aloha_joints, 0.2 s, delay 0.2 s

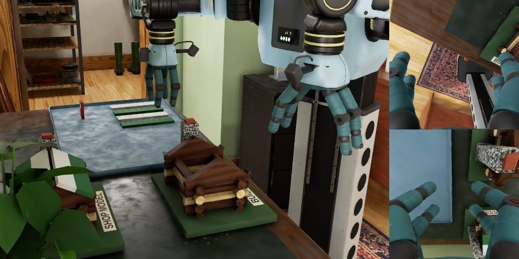R joints 85 58 -81 120 89 -95 -2, 415 -201 194, 2 0 -100, 44 90 1, 45, tips 19 -31 131, 19 31 131, -19 30 131, -19 -30 131. L joints 101 52 -90 92 -83 98 -50, 508 263 254, 0 0 -100, 0 -100 0, 112, tips 19 66 131, 19 -66 131, -19 -66 131, -19 66 131. Torso joints 693. Base. Camera 1165 617 527, -68 -64 -35, -69 72 1
[1.755, 0.914, -1.576, 1.607, -1.452, 1.706, -0.871, 1.00, 0.019, 0.066, 0.131, 0.019, -0.066, 0.131, -0.019, -0.066, 0.131, -0.019, 0.066, 0.131, 1.486, 1.014, -1.418, 2.090, 1.556, -1.652, -0.042, 0.40, 0.019, -0.031, 0.131, 0.019, 0.031, 0.131, -0.019, 0.030, 0.131, -0.019, -0.030, 0.131, 0.693, 0.000, 0.000, 0.000]

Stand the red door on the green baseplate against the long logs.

[1.756, 0.913, -1.576, 1.604, -1.451, 1.708, -0.871, 1.00, 0.019, 0.066, 0.131, 0.019, -0.066, 0.131, -0.019, -0.066, 0.131, -0.019, 0.066, 0.131, 1.397, 1.444, -1.434, 2.143, 1.517, -1.548, -0.408, 0.40, 0.019, -0.031, 0.131, 0.019, 0.030, 0.131, -0.019, 0.031, 0.131, -0.019, -0.030, 0.131, 0.692, 0.000, 0.000, 0.000]
